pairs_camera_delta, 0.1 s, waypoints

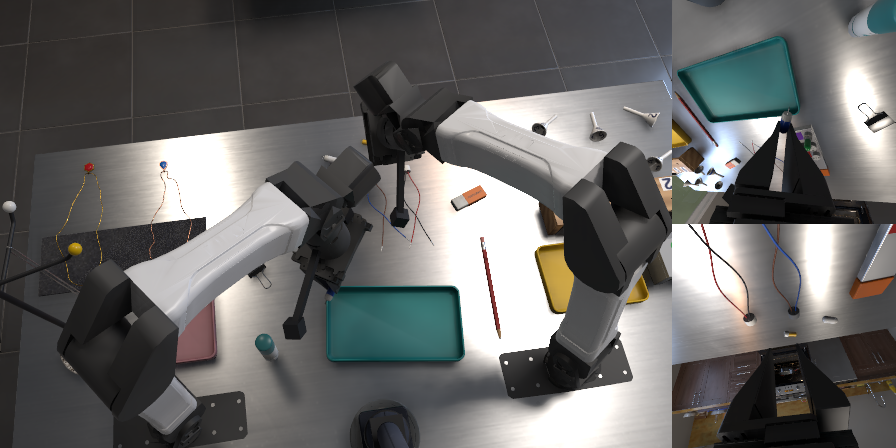R 84 -114 947, -14 -17 98, -98 18 -10, 31. L -6 93 842, 23 37 90, -88 -32 35, 11. Camera 1751, 0 -39 -92

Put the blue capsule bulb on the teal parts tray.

R: position x=+71 y=-29 z=-33 rotation rx=-2.0 ry=+1.3 rz=-0.5 grip=-1 | L: position x=+41 y=+35 z=+16 rotation rx=-0.1 ry=-4.8 rz=+9.8 grip=-3
